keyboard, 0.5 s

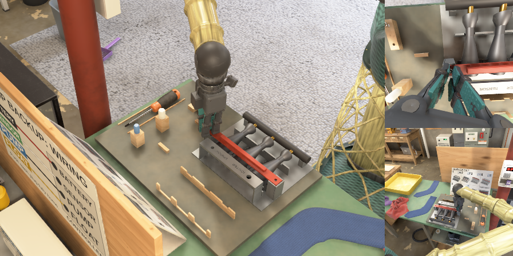R 56 1011 983, 0 100 0, 37 0 -93, 9. Camera 1108, 1 72 70, 100 -1 0

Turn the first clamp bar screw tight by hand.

> a1 f1 w5 e24 x9
